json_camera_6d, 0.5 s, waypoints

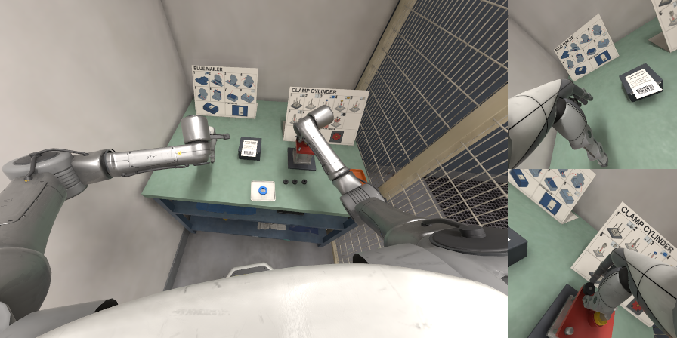R 236 -164 875, -2 59 81, 2 -81 59, 15, tips 15 30 134, 16 75 136, 7 48 72, -11 44 64. L -173 -86 732, 0 58 81, 16 80 -57, 104, tips 9 10 133, 25 -112 135, 6 -113 135, -11 -113 131. Base. Camera 756, 0 -58 -82
{"right": {"position": [0.236, -0.164, 0.875], "rotation": [-1.000, -0.028, -0.001, 0.022, -0.810, 0.586], "gripper": 0.015, "thumb": [0.015, 0.030, 0.134], "index": [0.016, 0.075, 0.136], "middle": [0.007, 0.048, 0.072], "ring": [-0.011, 0.044, 0.064]}, "left": {"position": [-0.173, -0.086, 0.732], "rotation": [0.988, -0.127, 0.092, 0.157, 0.804, -0.574], "gripper": 0.104, "thumb": [0.009, 0.010, 0.133], "index": [0.025, -0.112, 0.135], "middle": [0.006, -0.113, 0.135], "ring": [-0.011, -0.113, 0.131]}, "base": [0.000, 0.000, 0.000]}

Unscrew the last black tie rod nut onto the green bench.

{"right": {"position": [0.235, -0.166, 0.875], "rotation": [-0.551, -0.682, 0.480, 0.834, -0.450, 0.319], "gripper": 0.008, "thumb": [0.015, 0.034, 0.134], "index": [0.016, 0.066, 0.135], "middle": [0.007, 0.047, 0.080], "ring": [-0.011, 0.044, 0.071]}, "left": {"position": [-0.174, -0.086, 0.732], "rotation": [0.988, -0.128, 0.091, 0.157, 0.804, -0.574], "gripper": 0.104, "thumb": [0.009, 0.010, 0.133], "index": [0.025, -0.112, 0.135], "middle": [0.006, -0.113, 0.135], "ring": [-0.011, -0.113, 0.131]}, "base": [0.000, 0.000, 0.000]}
